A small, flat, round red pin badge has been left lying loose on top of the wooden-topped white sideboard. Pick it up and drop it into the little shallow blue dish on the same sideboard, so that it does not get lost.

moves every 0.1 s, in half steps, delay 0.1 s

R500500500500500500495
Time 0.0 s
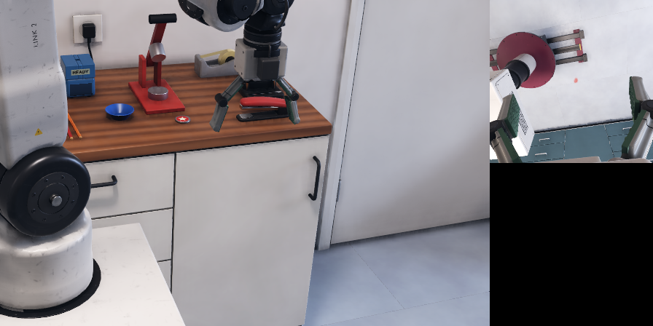C529 R513656572500600500594500535126e427538500

R498502508
R494504522500500500491
R488508548
R480512574502500500495
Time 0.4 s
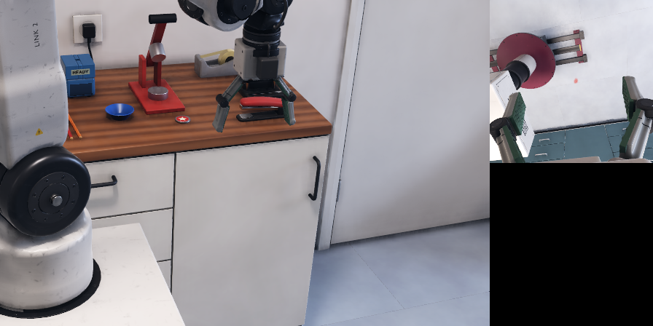C529 R512657575500600500594500535116e429538501

R474516600
R470520618502500502495
R468522630
R466524634502500502495
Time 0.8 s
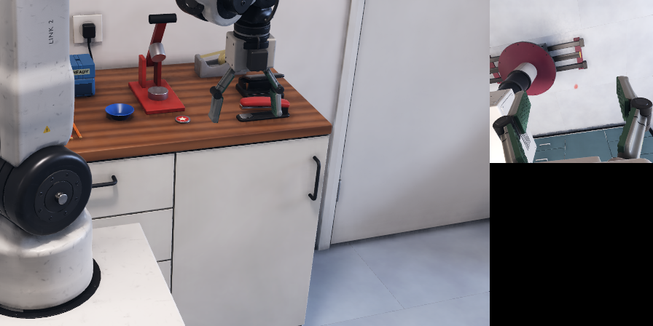C529 R507660593500600500594500535106e437538510

R464524634
R464526634502500500495
R466526634
R466528636504500502495
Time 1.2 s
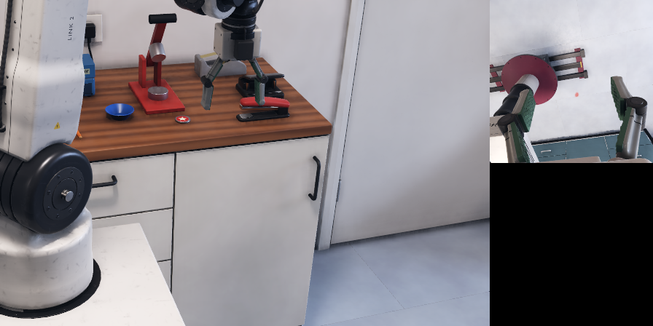C529 R501664616500600500594500535095e444541524

R466530634
R466530634504500502495
R466532634
R466532634502500500495
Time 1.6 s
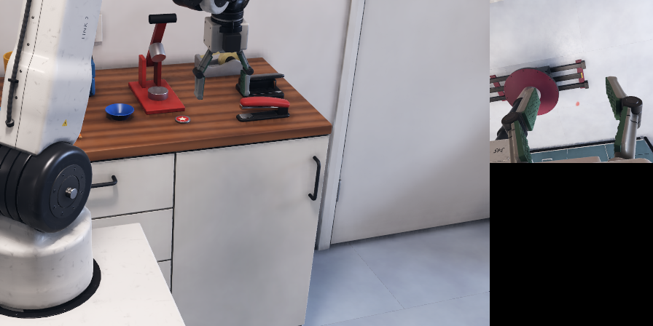C529 R496668636499600502594500535085e448544536

R466536632
R466536632502500500495
R466538632
R466540632504500502495
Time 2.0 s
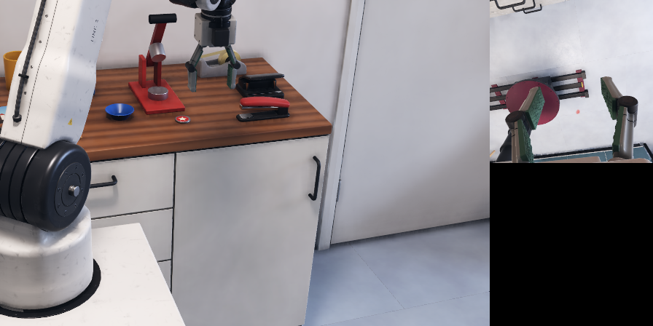C529 R490674659499600502594500535075e451552553

R466542630
R466544628504500500495
R468546628
R466550628502500500497
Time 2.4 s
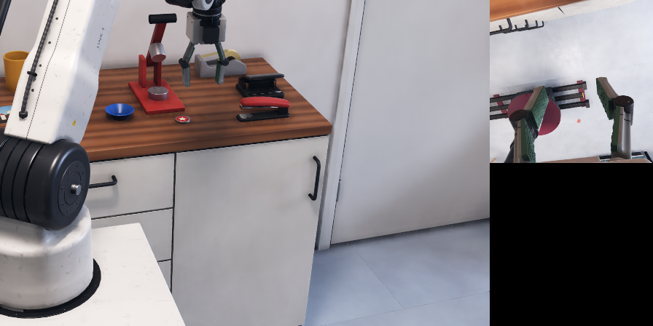C529 R484682683499600503594500535065e452566574

R468554626
R468558624
R470564622504500500500
R470568620
